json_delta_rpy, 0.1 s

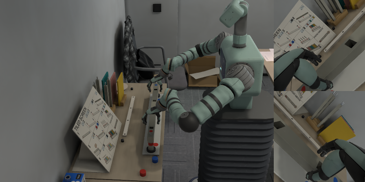R 448 -254 118, 0 0 -100, 100 -1 0, 54, tips 12 6 104, 18 72 106, 3 72 105. L 450 104 118, 1 0 -100, -100 1 -1, 55, tips 13 -6 105, 18 -73 106, 3 -73 105. Base. Camera 348 1562 1146, 10 -86 -49, -99 -10 -4

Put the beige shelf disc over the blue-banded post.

{"right": {"position": {"x": 0.2, "y": 0.3, "z": 9.6}}, "left": {"position": {"x": 0.2, "y": 0.3, "z": 9.6}}}
